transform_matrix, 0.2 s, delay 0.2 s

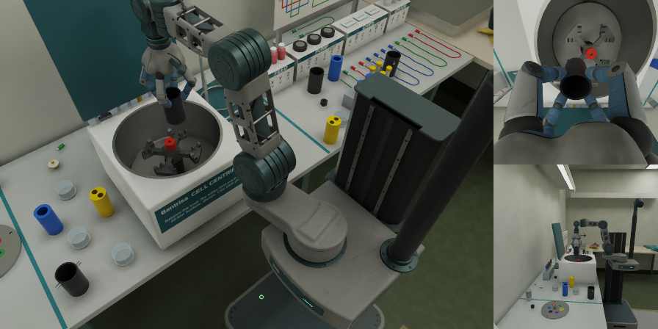R 118 -522 341, 0 1 -100, 69 -73 -1, 51, tips 0 -35 157, 35 0 157, 0 35 157, -35 0 157. Base. Camera 494 269 1053, -40 -50 -77, -77 64 -1
matrix: 0.726 0.687 -0.004 0.118 0.687 -0.726 0.010 -0.522 0.004 -0.010 -1.000 0.341; gripper: 0.051; thumb: 0.000 -0.035 0.157; index: 0.035 0.000 0.157; middle: 0.000 0.035 0.157; ring: -0.035 0.000 0.157
base: 0.000 0.000 0.000

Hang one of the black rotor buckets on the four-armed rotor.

matrix: 0.717 0.697 0.002 0.162 0.697 -0.717 -0.002 -0.557 0.000 0.003 -1.000 0.300; gripper: 0.037; thumb: 0.000 -0.018 0.150; index: 0.008 0.000 0.145; middle: 0.000 0.007 0.144; ring: -0.006 0.000 0.144
